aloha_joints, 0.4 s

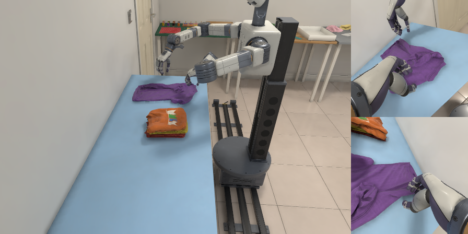R joints 80 40 -86 91 83 -48 5, 610 -91 119, -2 7 -100, 68 73 4, 34, tips 15 22 125, 21 71 125, 4 71 125, -13 72 122, -27 74 109. L joints 83 35 -104 135 36 -75 96, 404 26 90, -3 -12 -99, -96 27 0, 35, tips 15 -22 124, 21 -72 125, 4 -72 125, -12 -73 122, -27 -75 110. Torso joints 652. Base. Camera 428 1546 816, 5 -83 -55, -100 -7 1
[1.453, 0.616, -1.810, 2.349, 0.623, -1.305, 1.678, 0.37, 0.015, -0.022, 0.124, 0.021, -0.072, 0.125, 0.004, -0.072, 0.125, -0.012, -0.073, 0.122, -0.027, -0.075, 0.110, 1.393, 0.698, -1.505, 1.594, 1.446, -0.839, 0.086, 0.35, 0.015, 0.022, 0.125, 0.021, 0.071, 0.125, 0.004, 0.071, 0.125, -0.013, 0.072, 0.122, -0.027, 0.074, 0.109, 0.652, 0.000, 0.000, 0.000]

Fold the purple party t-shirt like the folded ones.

[1.465, 0.738, -1.824, 2.391, 0.623, -1.235, 1.604, 0.40, 0.015, -0.020, 0.124, 0.021, -0.074, 0.125, 0.004, -0.074, 0.125, -0.012, -0.073, 0.122, -0.027, -0.076, 0.110, 1.368, 0.729, -1.476, 1.630, 1.619, -0.900, -0.219, 0.37, 0.015, 0.021, 0.125, 0.021, 0.072, 0.125, 0.004, 0.072, 0.125, -0.013, 0.073, 0.122, -0.027, 0.075, 0.109, 0.654, 0.000, 0.000, 0.000]
